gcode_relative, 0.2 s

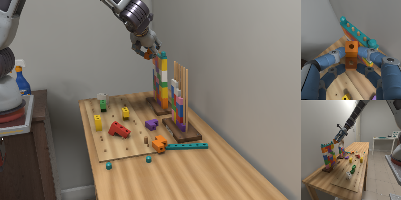R 834 27 1115, 35 67 -65, 78 -60 -19, 18, tips 19 -15 147, 18 19 146, -18 17 146, -18 -17 146. Camera 498 -1220 1386, 24 91 -35, 96 -27 -4

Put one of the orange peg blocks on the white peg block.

G91 G1 X11.7 Y-29.0 Z18.8 A-2.2 B-4.0 C13.7 S2.9
